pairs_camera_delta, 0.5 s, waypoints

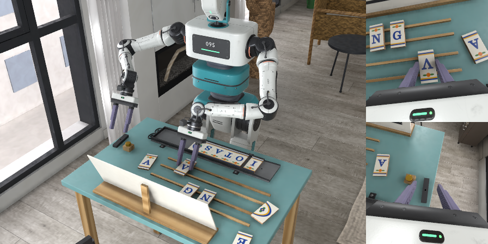R -315 31 2042, -22 98 3, -89 -21 41, 70. L 9 193 1864, -22 97 13, -84 -26 48, 54. Base. Camera 1168, -4 -85 -52

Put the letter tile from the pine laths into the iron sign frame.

R: position x=+0 y=+0 z=+0 rotation rx=+0.1 ry=+0.1 rz=+0.1 | L: position x=+15 y=-31 z=-22 rotation rx=+0.7 ry=+7.0 rz=+4.2 grip=-9
